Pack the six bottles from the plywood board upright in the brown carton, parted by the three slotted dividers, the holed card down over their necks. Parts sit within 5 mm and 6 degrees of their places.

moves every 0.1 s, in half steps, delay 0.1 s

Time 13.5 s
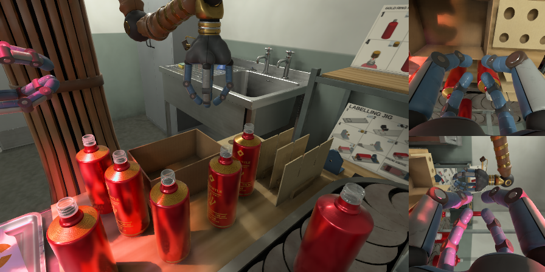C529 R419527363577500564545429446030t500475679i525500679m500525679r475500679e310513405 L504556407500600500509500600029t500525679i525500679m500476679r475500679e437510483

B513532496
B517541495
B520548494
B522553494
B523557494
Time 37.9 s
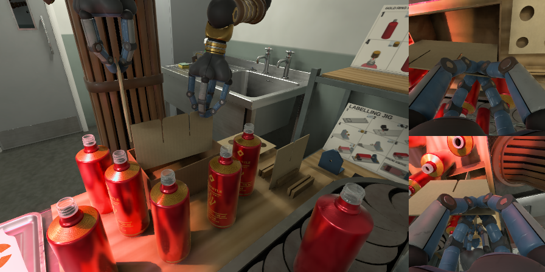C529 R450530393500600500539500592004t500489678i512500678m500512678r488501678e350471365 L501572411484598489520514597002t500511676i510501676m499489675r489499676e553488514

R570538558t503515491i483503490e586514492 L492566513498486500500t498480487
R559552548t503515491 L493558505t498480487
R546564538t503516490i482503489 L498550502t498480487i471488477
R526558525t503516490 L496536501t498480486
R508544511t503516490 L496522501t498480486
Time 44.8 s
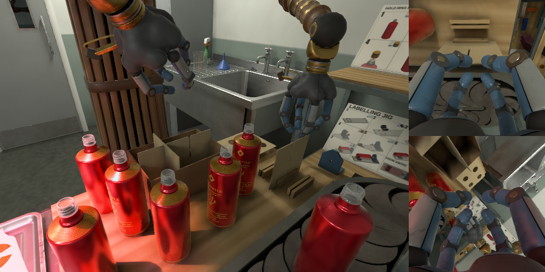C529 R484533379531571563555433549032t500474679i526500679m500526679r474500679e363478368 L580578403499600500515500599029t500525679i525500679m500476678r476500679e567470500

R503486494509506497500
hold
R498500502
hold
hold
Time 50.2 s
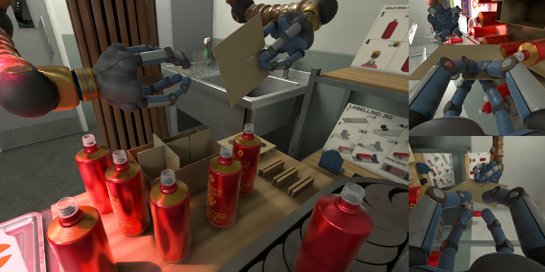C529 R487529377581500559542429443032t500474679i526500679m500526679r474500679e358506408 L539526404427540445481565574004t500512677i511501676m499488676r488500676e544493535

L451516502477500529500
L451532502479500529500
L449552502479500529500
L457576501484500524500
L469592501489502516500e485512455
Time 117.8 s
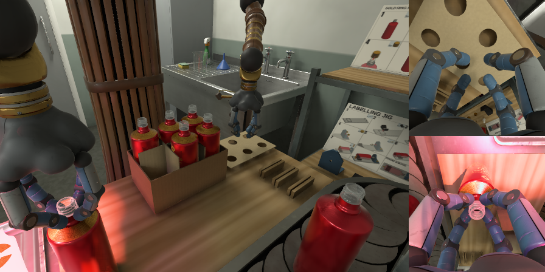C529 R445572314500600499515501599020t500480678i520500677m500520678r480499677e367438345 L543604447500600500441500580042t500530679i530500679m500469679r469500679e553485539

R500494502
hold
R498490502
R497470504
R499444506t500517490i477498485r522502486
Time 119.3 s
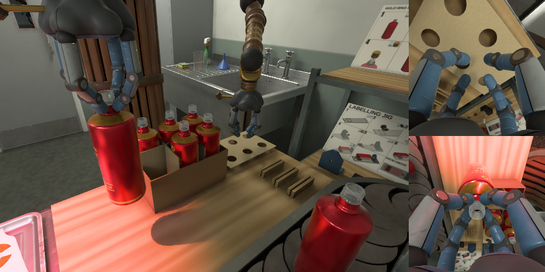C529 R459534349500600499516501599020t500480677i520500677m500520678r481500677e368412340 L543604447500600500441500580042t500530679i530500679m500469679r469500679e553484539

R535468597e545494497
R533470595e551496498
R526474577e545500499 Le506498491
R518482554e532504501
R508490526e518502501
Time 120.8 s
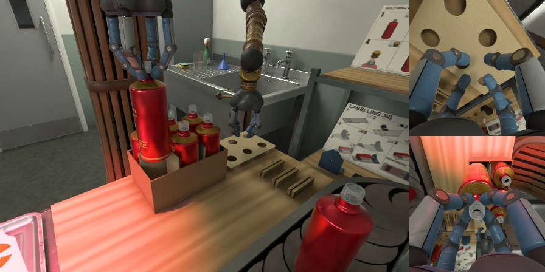C529 R468528372500600499515501599020t500480677i520500677m501520678r481500677e380412340 L543604447500600500441500580042t500530679i530500679m500469679r469500679e554484538

R494516501
R495536503502500500500
R497540516e516528503
R499532528e524524504
R500526524i466497476m499465474r531502478e519526505
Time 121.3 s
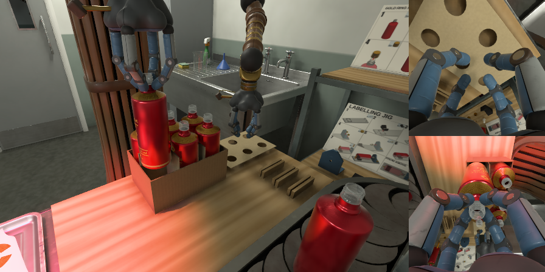C529 R468535374499600500515500599020t500480677i520500677m501520678r481500677e382416340 L543604447500600500441500581042t500530679i530500679m500469679r469500679e554484539

R498522514e513518504
R497520506
R496520499
R496526497
R496534497
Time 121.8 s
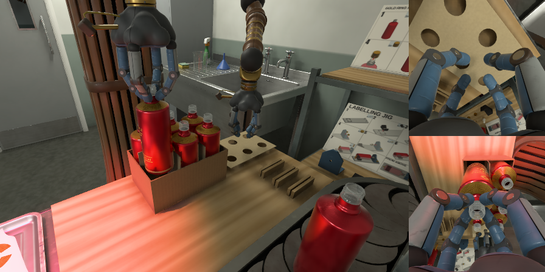C529 R469543377499600500515500599020t500480677i520500677m501519678r481500677e384422341 L543604447500600500441500580042t500530679i530500679m500469679r469500679e554484539

R496544497
R496556499
R496566499e514546512
R498572502e518546513
R498564502e516546515
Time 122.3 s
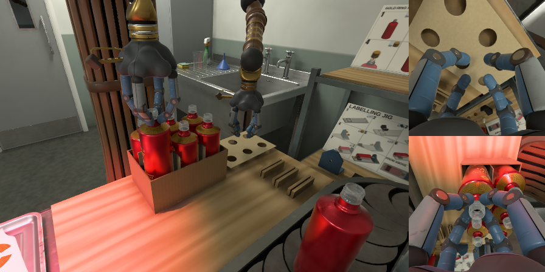C529 R469559376499600501515500599020t500480677i520500677m501519678r481500677e386432343 L543604447500600500441500580042t500530679i530500679m500469679r469500679e554484539

R496552499e510536512
R496536501
R496526501t501519488i474497483m499473482r524502484
R498512502t500506497i490499495m500490495r509501496
Rt500499500i501500500m500501500r499500500
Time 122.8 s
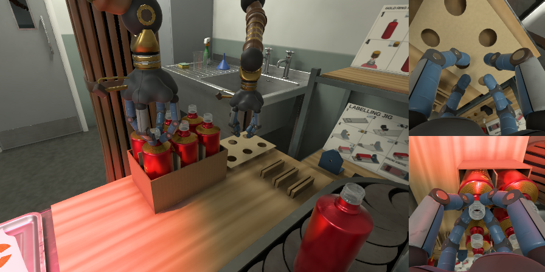C529 R469572376500600500515500599020t500480677i520500677m501520678r480500677e389441346 L543604447500600500441500580042t500530679i530500679m500469679r469500679e554484539

Rt500499500i501500500m500501500r499500500
Rt500498500i501500500m500501500r499500500
Rt500498499i502500499m500501499r498500499
Rt500494500i506500500m500506500r494500500
Rt500493501i508499501m499509500r491500501
Ri506500501m499508500r493500501
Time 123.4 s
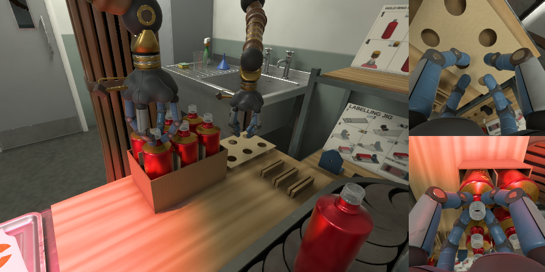C529 R469572376500600500515500599032t500474677i526500678m501526678r475500677e389441346 L543604447500600500441500580042t500530679i530500679m500469679r469500679e554484538

Rt500497501m500504501r496500501
hold
hold
R496476501t500499500i501500500m500499500
R496452499
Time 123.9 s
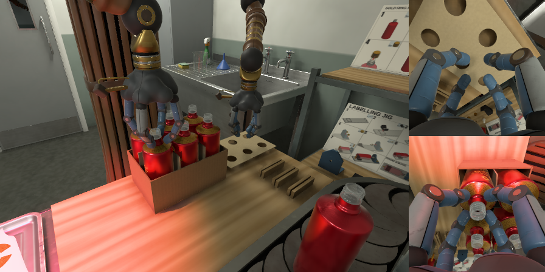C529 R469571376500600500515500599042t500470679i530500678m500531679r470500678e389441346 L543604447500600500441500580042t500530679i530500679m500469679r469500679e554484539

R488432496
R477426492e477444482
R451446480
R424476467
R409492461
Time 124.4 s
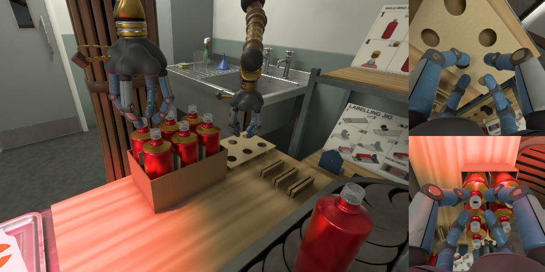C529 R461555373500600500515500599042t500469679i531500678m500531679r469500678e381429342 L543604447500600500441500581042t500530679i530500679m500469679r469500679e554484539

R407498461
R407500462e429470501
R411500463
R413498463
R416500466e408502519
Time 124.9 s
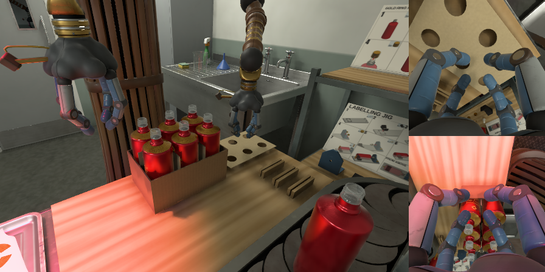C529 R437555362500600500515500599042t500469679i531500678m500531679r469500678e358422342 L543604447500600500441500580042t500530679i530500679m500469679r469500679e554484539

R433498473500498500500e421512522
R452500482e451504514
R475500490e485496504
R492500499
hold
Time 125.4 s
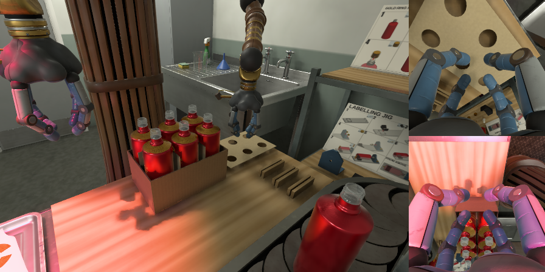C529 R424555356500600500514500599042t500469679i531500678m500531679r469500678e341421346 L542604447500600500441500580042t500530679i530500679m500469679r469500679e554484538

R500498502
Lt500501500i501500501r499500500
Lt500512504i517500505m500489503r484500505
Lt500536507i543500508m500463507r449500507
Lt500557504i586500495m500438503r408500491
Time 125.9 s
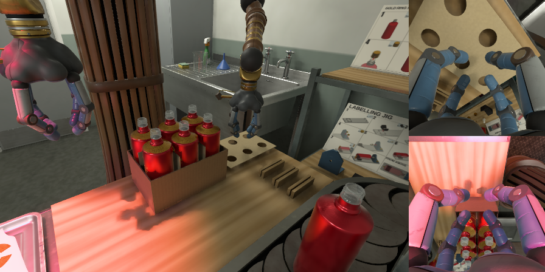C529 R424555357500600500515500599042t500469679i531500678m500531679r469500678e341421346 L543604447500600500441500581056t500539682i540500682m500463681r459500682e554484538

Lt500558497i586500482m501436496r410500478
Lt500541493i567500473m501456492r444500477
Lt500522494m500479494r477500485
Li516500487r493500494
Li506500495r493500494
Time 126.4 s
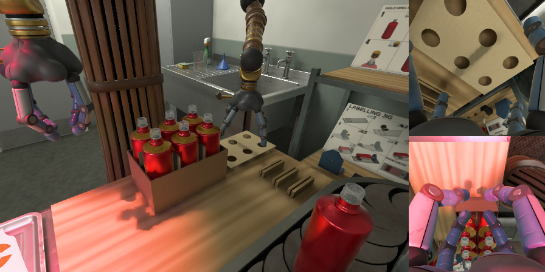C529 R424555357500600500515500599042t500469679i531500678m500531679r469500678e341421346 L543604447500600500441500580195t500610679i642500661m500391679r365500667e554484538

Li505500496m500499500
Lt500497500m500501500r490500491
L494516499t500495501i502500498m500503501r491500492
L489540494t500490502i498500501m500511503r493500494
L487550494t500498500i500500499m500502500r493500494
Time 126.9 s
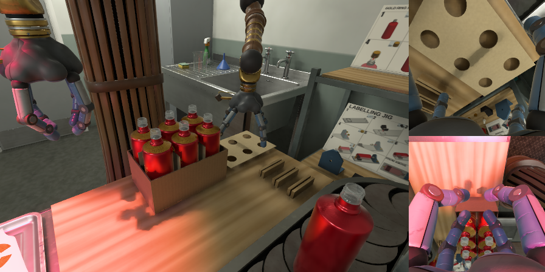C529 R424555357500600500515500599042t500469679i531500678m500531679r469500678e341421346 L542607447500600500441500580194t500606679i645500658m500393679r360500663e553485538

L489550494t500496501i499500501m500507502r495500496
L494544497t500504499i502500498m500496498r495500496
L494536499t500503499m500497498
L498530502t500503499
L498530502r498500498
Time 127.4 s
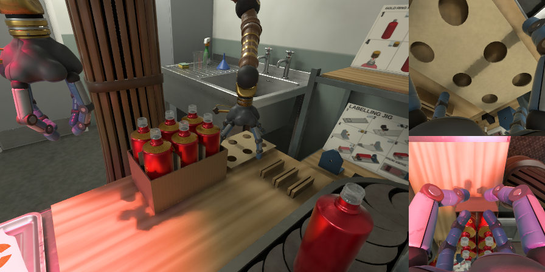C529 R424555357500600500515500599042t500469679i531500678m500531679r469500678e341421346 L540620445500600500441500580192t500606679i645500657m500395679r356500659e547491532

L500520502
hold
hold
Lt500495500m500505500r498500498
Lt500490500m500510500
Lt500488500m500513500
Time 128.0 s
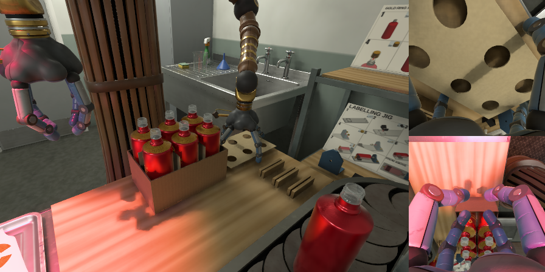C529 R424555357500600500515500599042t500469679i531500678m500531679r469500678e341421346 L540623445500600500441500580189t500605679i646500657m500396679r356500660e546492531

Lt500491500m500512500
Lt500498500m500502500
Lt500499502i499500501m500512502r499500499
Lt500490503i496500504m500523503r503500502
Lt500484503i493500506m500530502r506500505
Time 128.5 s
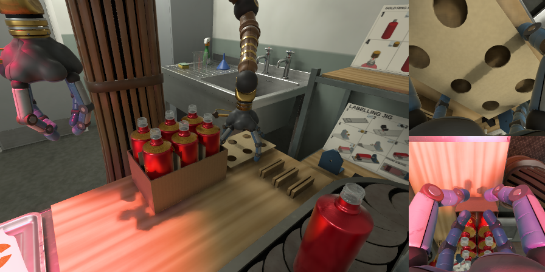C529 R424555357500600500515500599042t500469679i531500678m500531679r469500678e341421346 L540623446500600500441500580171t500597679i646500657m500406678r357500661e546492531

Lt500482503i492500506m500526502r508500506
L498500502500500500500t500477501i492500506m499529500r508500506
Li492500506r508500506
Lt500479501m498529500r508500506
hold
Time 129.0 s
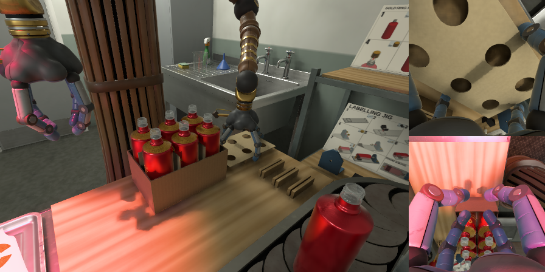C529 R424555357500600500515500599042t500469679i531500678m500531679r469500678e341421346 L540623446500600501441499581168t500596679i640500662m501409679r362500665e546492530

hold
L500496500
L500492500
L500486502
L498476502
L501460504
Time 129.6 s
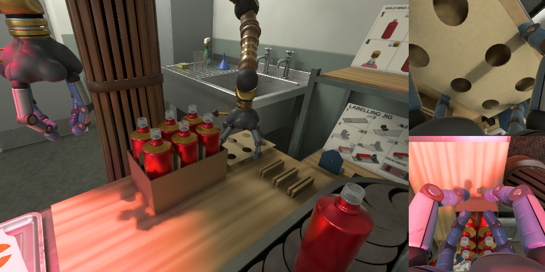C529 R424555357500600500515500599042t500469679i531500678m500531679r469500678e341421346 L540621445500600500441500581168t500597679i640500662m501409679r362500665e547492531

L505442507
L505422507e533466524
L505404507m496529500r509500506
L503396507
L501394504
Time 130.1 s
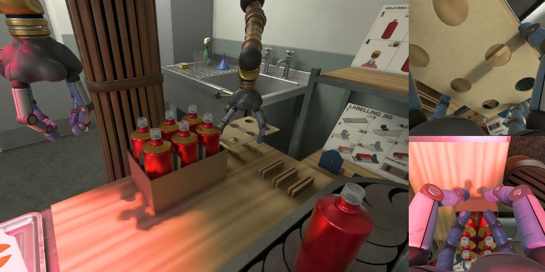C529 R424555357500600500515500599042t500469679i531500678m500531679r469500678e341421346 L542598447501600499441501581168t500597679i641500662m500409679r364500666e555482540

L500392502
L498392500m501529500
L498394502
L494396497e530464501
L478402486
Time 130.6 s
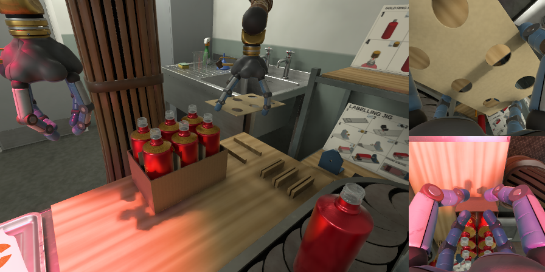C529 R424555357500600500515500599042t500469679i531500678m500531679r469500678e341421346 L542569447500600499441501580168t500597679i641500661m499409679r369500669e563472546

L460416471
L439450454
L421480438
L412496433
L412500433e479540405
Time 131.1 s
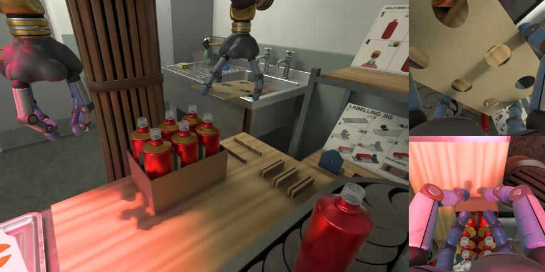C529 R424555357500600500515500599042t500469679i531500678m500531679r469500678e341421346 L525557434500600500441500580168t500597679i641500661m499409679r369500669e562477530

L413504435e475538407
L415504435e468538410
L415502435e462536411
L415502437e458532412
L415504437e453528413
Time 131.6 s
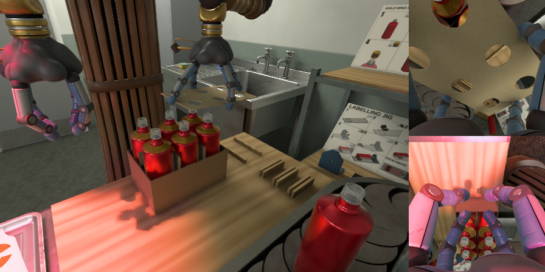C529 R424555356500600500515500599042t500469679i531500678m500531679r469500678e341421346 L504558417500600501441499580168t500597679i641500661m499409679r369500669e555485510

L415504437e451524413
L417506436e451520415
L426510443i492500506m501529500e453516426
L449522463
L473526481
